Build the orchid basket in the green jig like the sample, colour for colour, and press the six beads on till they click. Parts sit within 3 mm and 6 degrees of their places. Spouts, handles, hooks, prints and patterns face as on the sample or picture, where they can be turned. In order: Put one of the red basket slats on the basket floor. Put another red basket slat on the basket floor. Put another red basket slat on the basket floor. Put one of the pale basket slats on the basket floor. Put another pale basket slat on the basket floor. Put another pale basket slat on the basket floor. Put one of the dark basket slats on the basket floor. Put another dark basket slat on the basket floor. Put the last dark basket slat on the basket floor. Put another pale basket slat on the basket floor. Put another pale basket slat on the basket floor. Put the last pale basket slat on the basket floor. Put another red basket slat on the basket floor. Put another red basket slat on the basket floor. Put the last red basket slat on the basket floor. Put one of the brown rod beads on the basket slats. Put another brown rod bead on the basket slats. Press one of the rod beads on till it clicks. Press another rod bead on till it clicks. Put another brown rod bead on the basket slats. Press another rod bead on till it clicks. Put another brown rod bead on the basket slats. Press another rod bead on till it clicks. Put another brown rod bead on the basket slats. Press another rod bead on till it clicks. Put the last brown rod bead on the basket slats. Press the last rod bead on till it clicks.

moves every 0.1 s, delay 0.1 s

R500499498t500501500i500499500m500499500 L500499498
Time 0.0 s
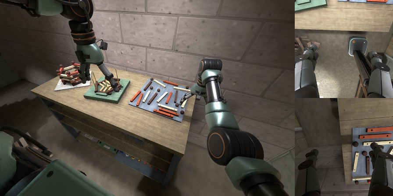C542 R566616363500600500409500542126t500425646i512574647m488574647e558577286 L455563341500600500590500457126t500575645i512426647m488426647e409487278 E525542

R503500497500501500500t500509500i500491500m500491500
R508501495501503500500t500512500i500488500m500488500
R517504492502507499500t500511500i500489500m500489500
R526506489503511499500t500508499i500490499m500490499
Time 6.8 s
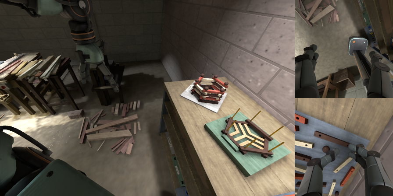C542 R685627266508599509583488554021t500480646i512519647m488519647e628589200 L455563341500600500590500457126t500575645i512426647m488426647e409487278 E525542

B509505521
hold
hold
hold
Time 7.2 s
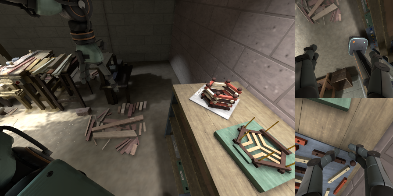C542 R685626266509599509583488554021t500480646i512519647m488519647e629589204 L455563341500600500590500457126t500575645i512426647m488426647e408488278 E525542

hold
hold
hold
hold
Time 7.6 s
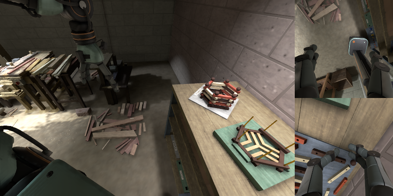C542 R685627267508599509583488554021t500480646i512519647m488519647e628590205 L455563341500600500590500457126t500575645i512426647m488426647e408487279 E525542

hold
hold
hold
E497500
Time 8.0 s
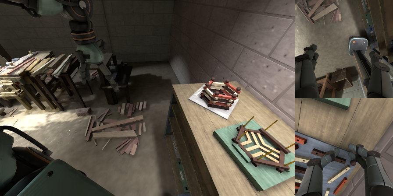C542 R685627267508599509583488554021t500480646i512519647m488519647e628590205 L455563341500600500590500457126t500575645i512426647m488426647e408487279 E525542

E480502
E453505
E420509
E390513
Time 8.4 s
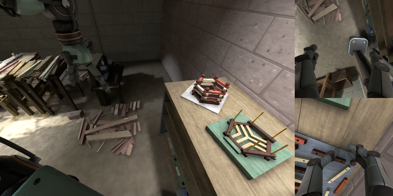C543 R676626297507599510573488567021t500480646i512519647m488519647e631589226 L437562333500600500596500473126t500575645i512426647m488426647e401487263 E516543

E367515
E354517
E353517
E364515
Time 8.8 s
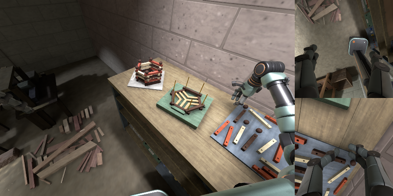C547 R620625377501599512530488595021t500480646i512519647m488519647e615588293 L395561288500600500597500525126t500575645i512426647m488426647e398486210 E486547

E385513
E415509
E450506
hold
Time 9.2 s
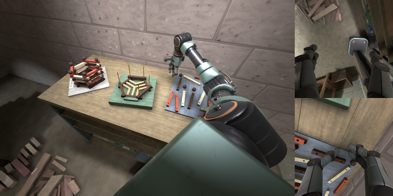C550 R535624417495599511481488597021t500480646i512519647m488519647e571587341 L380560231500600500573500568126t500575645i512426647m488426647e421485164 E457550

hold
hold
hold
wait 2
R504499499500501500500
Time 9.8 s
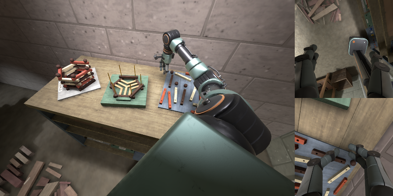C550 R529624418494599511478488597021t500480646i512519647m488519647e568587343 L380560227500600500571500570126t500575645i512426647m488426647e423485162 E455550

R510500500500503500500
R519501502499505500500
R527501504499507500500
R537500506499511499500
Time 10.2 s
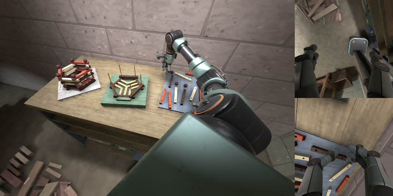C550 R537625419495599510485489598021t500480646i512519647m488519647e572584343 L380560227500600500571500570126t500575645i512426647m488426647e423485162 E455550

R546500507498513499500
R554499508498515499500
R557499508499517499500
R559498507499517498500
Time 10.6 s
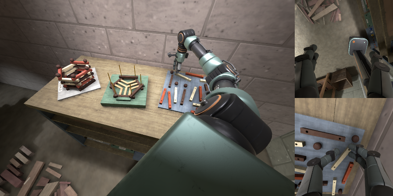C550 R556625423498600508504492600021t500480646i512519647m488519647e578578342 L380560227500600500571500570126t500575645i512426647m488426647e423485162 E455550

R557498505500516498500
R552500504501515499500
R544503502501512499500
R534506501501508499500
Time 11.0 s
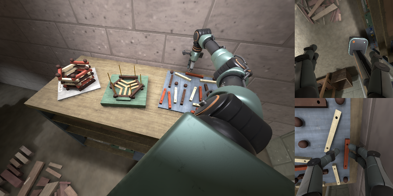C550 R582626425502600508529492595021t500480646i512519647m488519647e583570341 L380560227500600500571500570126t500575645i512426647m488426647e423485162 E455550

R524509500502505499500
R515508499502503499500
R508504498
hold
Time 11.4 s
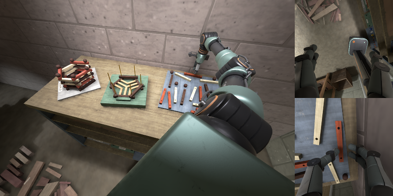C550 R589630426503599510534490593021t500480646i512519647m488519647e585570341 L380560227500600500571500570126t500575645i512426647m488426647e423485162 E455550

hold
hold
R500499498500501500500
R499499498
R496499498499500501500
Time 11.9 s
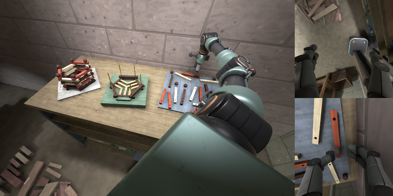C550 R590630426504599510535490593021t500480646i512519647m488519647e585570340 L380560227500600500571500570126t500575645i512426647m488426647e423485162 E455550

R493499498497500501500
R489500497496500501500
R485502496495500502500
R487503496495500502500
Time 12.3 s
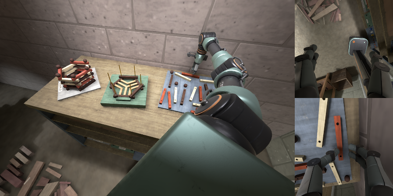C550 R585631425501600504535496594021t500480646i512519647m488519647e579573343 L380560227500600500571500570126t500575645i512426647m488426647e423485162 E455550

R490505497496501501500
R494507498
R497509498
R499509498500500500500
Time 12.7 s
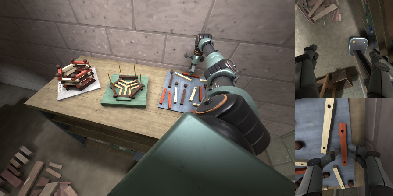C550 R582634424500600500536500593021t500480646i512519647m488519647e575575345 L380560227500600500571500570126t500575645i512426647m488426647e423485162 E455550

R500508498t500505500i500495500m500495500
R500506499t500506500i500494500m500494500
R500503499
Rt500506500i500494500m500494500
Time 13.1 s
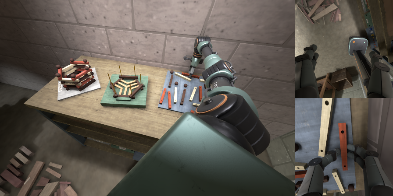C550 R582638424500600500536500593013t500484646i512515647m488515647e574576345 L380560227500600500571500570126t500575645i512426647m488426647e423485162 E455550

Rt500506498i500496498m500496498
Rt500515493i500488495m500488495
Rt500524487i500481491m500481491
Rt500526485i500479490m500479490
R500496498i500478490m500478490 L500497498
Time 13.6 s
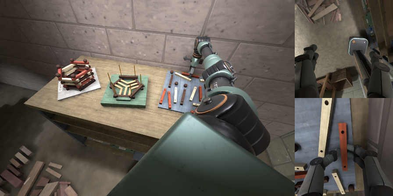C550 R582638424500600500536500593010t500487645i512514647m488514647e574576345 L380560227500600500571500570126t500575645i512426647m488426647e423485162 E455550

R500491498e499493500 L500493498e500493501
R500486499e498487501 L500488498e499487501
R500482499t500524487e498483501 L500484498e499482501
R500479498e500481500 L500480498e500480501
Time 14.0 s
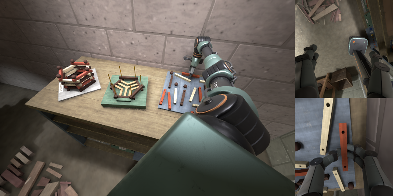C550 R582637424500600500536500593009t500487645i512514647m488514647e574576345 L380560227500600500571500571126t500575645i512426647m488426647e423485162 E455550

R500474498e501478500 L500475498e502478502
R500474498e501479500 L500475498e502478502
R501475498e500478500 L500476498e501478502
R500478498e499479500 L500479499e500478502
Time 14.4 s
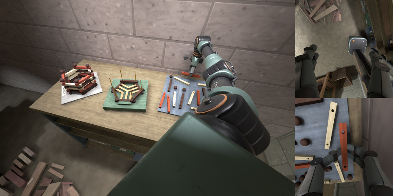C550 R582636424500600500536500593009t500487645i512514647m488514647e574576345 L380558227500600500571500570126t500575645i512426647m488426647e424484162 E455550

R500479498e499480500 L500480499e499479501
R500479499e499480500 L500480498e499479501
R500477499e499479501 L500479498e500479501
R500477498e500479500 L500478498e500479501
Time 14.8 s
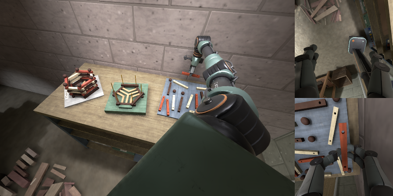C550 R582636424500600500536500593009t500487645i512514647m488514647e574576345 L380558227500600500571500570126t500575645i512426647m488426647e424484162 E455550

R500477498e500479500 L500478498e500479501
R500478498e499480501 L500480498e499480501
R500478498e499480501 L500480498e500480501
R500479498e499480500 L500480498e500480501
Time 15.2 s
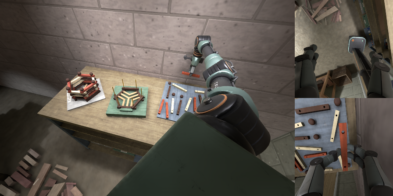C550 R582636424500600500536500593009t500487645i512514647m488514647e574575345 L380558227500600500571500570126t500575645i512426647m488426647e424483162 E455550

R500479499e499480500 L500479498e500479501
R500478498e499479500 L500479498e500479501
R500478498e499480500 L500480498e500480501
R500479498e499480500 L500481498e500480501
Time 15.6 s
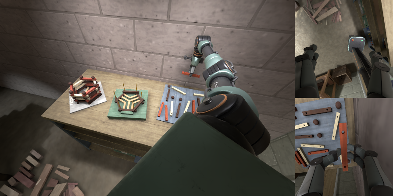C550 R582636424500600500536500593009t500487645i512514647m488514647e574575345 L380558227500600500571500571126t500575645i512426647m488426647e424483162 E455550

R500479498e499480500 L500480498e500479501
R500478498e499479500 L500479498e500479501
R500478498e499479500 L500479498e500479501
R500478498e499479500 L500479498e500479501
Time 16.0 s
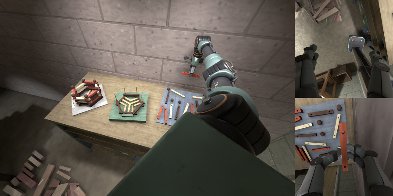C550 R582636424500600500536500593009t500487645i512514647m488514647e574576345 L380558227500600500571500570126t500575645i512426647m488426647e424484162 E455550

R500479498e499480501 L500480498e499480501
R500481498e498481501 L500483498e498481500
R500486498e497483501 L500488498e496483500
R500491498e498490501 L500492498e498489500
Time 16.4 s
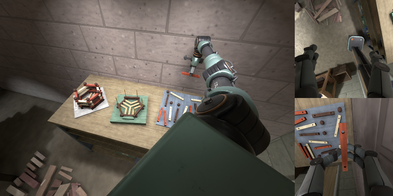C550 R582637424500600500536500593009t500487645i512514647m488514647e574576345 L380559227500600500571500571126t500575645i512426647m488426647e423484162 E455550

hold
hold
hold
hold
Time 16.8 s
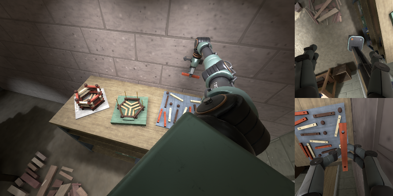C550 R582638424500600500536500593009t500487645i512514647m488514647e574576345 L380560227500600500571500570126t500575645i512426647m488426647e423485162 E455550

R500497498
R499497498
R495499497500501500500
R489501495500502500500
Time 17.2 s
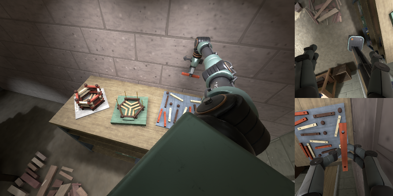C550 R582638424500600500536500593009t500487645i512514647m488514647e574576345 L380560227500600500571500570126t500575645i512426647m488426647e423485162 E455550

R479503492500505500500
R470505489500507500500
R459507485500510501500
R449509483500512501500
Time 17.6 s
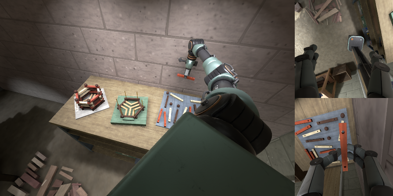C550 R571640421500600500544500590009t500487645i512514647m488514647e577579342 L380560227500600500571500570126t500575645i512426647m488426647e423485162 E455550

R444511482500513500500
R440512480500514500500
R441511481500514501500
R439512481500515501500
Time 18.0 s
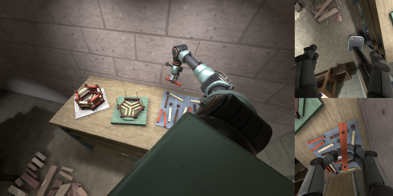C550 R542647412500600500563500577009t500487645i512514647m488514647e573591339 L380560227500600500571500570126t500575645i512426647m488426647e423485162 E455550

R439512481500515500500
R441512481500514500500
R440512480500514501500
R442511481500514501500
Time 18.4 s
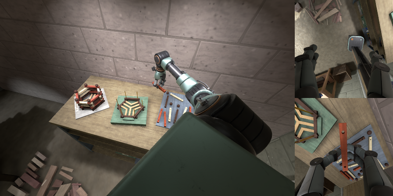C550 R516653404500600500579500562009t500487645i512514647m488514647e556603336 L380560227500600500571500570126t500575645i512426647m488426647e423485162 E455550

R445511482500513500500
R452509485500511500500
R462507488500508500500 L501499498
R473506490500505500500
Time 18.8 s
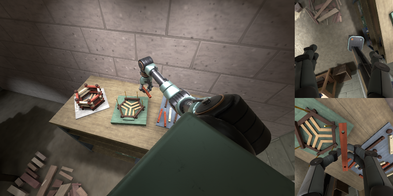C550 R496657399500600500587500548009t500487645i512514647m488514647e542609333 L380560227500600500571500570126t500575645i512426647m488426647e424485162 E455550

R483503493501503500500
R492501497
hold
R500499499
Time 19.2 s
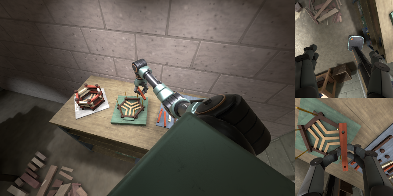C550 R489658397500600501589500545009t500487645i512514647m488514647e534611331 L381560227500600500571500570126t500575645i512426647m488426647e423485161 E455550

R501499499
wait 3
R502499499t500523488i500477489m500477489
hold
hold
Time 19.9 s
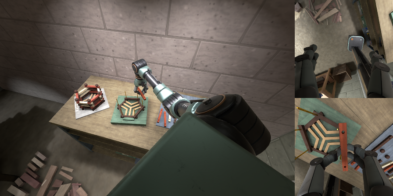C550 R489659396500600500589500545009t500487645i512513647m488514647e534611331 L381560227500600500571500570126t500575645i512426647m488426647e423485161 E455550

hold
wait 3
R498499499500501500500
R494499498
R492500498
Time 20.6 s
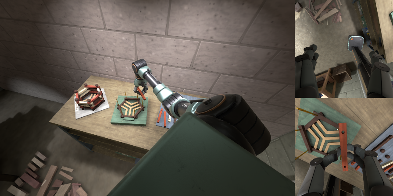C550 R488659396500600500590500544009t500487645i512513647m488513647e534611331 L381560227500600500571500570126t500575645i512426647m488426647e423485161 E455550

R492501497
R495503498
R499504499
R501504499
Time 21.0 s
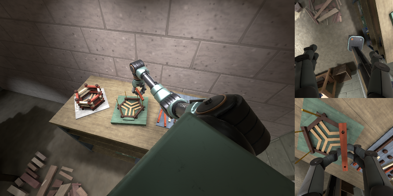C550 R486660396500600500590500544009t500487645i512513647m488513647e531611331 L381560227500600500571500570126t500575645i512426647m488426647e424485162 E455550

R501505498
R501505499
R500505499
R500502499
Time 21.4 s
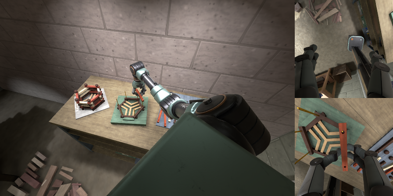C550 R485663396500600500590500544009t500487645i512513647m488513647e530611330 L381560227500600500571500570126t500575645i512426647m488426647e423485161 E455550

hold
hold
hold
R501504499
R501510499
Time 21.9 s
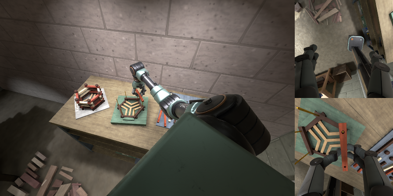C550 R485663396500600501590500544009t500487645i512513647m488513647e530611330 L381560227500600500571500570126t500575645i512426647m488426647e423485161 E455550

R501518499
R501524499
R501528499
R500528499
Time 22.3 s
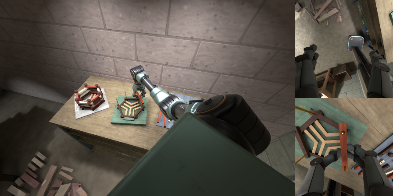C550 R485671396500600500590500544009t500487645i512513647m488513647e529612329 L381560227500600500571500570126t500575645i512426647m488426647e423485161 E455550

R500523499
R501518499t500518492i500483492m500483492
R501512500t500506498i500494498m500494498
R501505500t500499500i500501500m500501500
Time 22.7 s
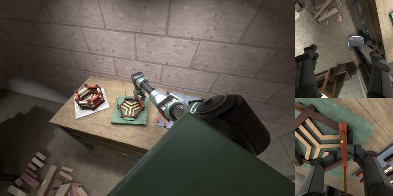C550 R485682396500600500590500544009t500487645i512513647m488513647e527612328 L381560227500600500571500570126t500575645i512426647m488426647e423485161 E455550

R501501499t500498499i500502500m500502500
Rt500498499i500503500m500503500
Rt500497500i500504500m500504500
Rt500497500
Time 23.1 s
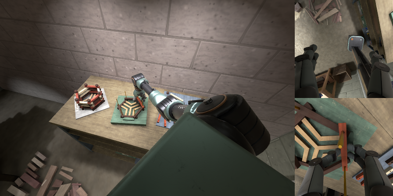C550 R485684396500600500590500544015t500484645i512516647m488516647e526612328 L381560227500600500571500570126t500575645i512426647m488426647e423485161 E455550

R500498499
R500494499
R501488499t500499500
R502478499
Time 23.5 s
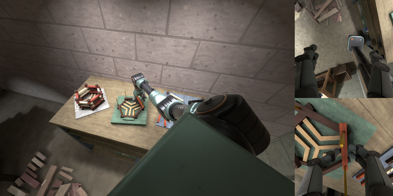C550 R485683396500600500590500544020t500481645i512519647m488519647e527612328 L381560227500600500571500570126t500575645i512426647m488426647e423485161 E455550

R501468499
R501461499
R502459499499501500500
R504466499
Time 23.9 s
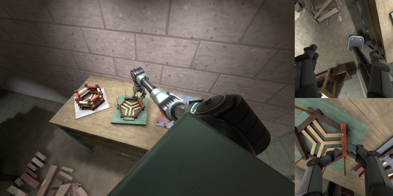C550 R485668396500600501590500544021t500481645i512519647m488519647e530612330 L381560227500600500571500570126t500575645i512426647m488426647e423485161 E455550

R507474500500501500500
R516482498500503500500
R527489497499505500500
R539496496498508501500
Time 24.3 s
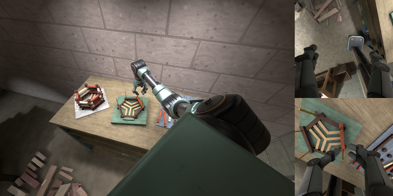C550 R491658395500600500591500541021t500481645i512519647m488519647e538611331 L381560227500600500571500570126t500575645i512426647m488426647e424485161 E455550

R548502496498510501500
R557508495498511500500
R561512495498512500500
R562517494498513499500
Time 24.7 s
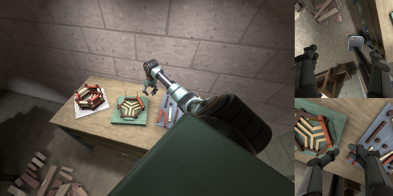C550 R509659394499600498596501529021t500481645i512519647m488519647e556609331 L381560227500600500571500570126t500575645i512426647m488426647e423485161 E455550

R561520493498513499500
R560523492498512499500
R558524492499512499500
R559523490500513499500
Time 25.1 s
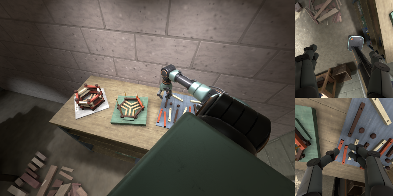C550 R536668391500600495600500509021t500481645i512519647m488519647e579599328 L380560227500600500571500571126t500575645i512426647m488426647e423485162 E455550

R560523488500513499500
R559521486500512500500
R559520485501511500500
R553518484502510499500
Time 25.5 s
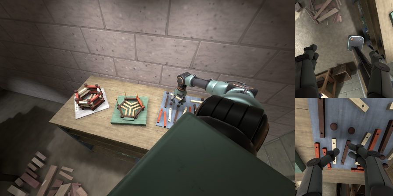C550 R562679387500600495599499490021t500481645i512519647m488519647e593586325 L380560227500600500571500571126t500575645i512426647m488426647e423485162 E455550

R547518483503508500500
R537515485503506500500
R527511487502504500500
R517506490502502500500
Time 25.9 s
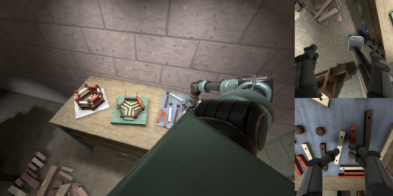C550 R584688380500600499597500477021t500481645i512519647m488519647e600576324 L380560227500600500571500571126t500575645i512426647m488426647e423485162 E455550

R510503493
R504501496
hold
R500499499
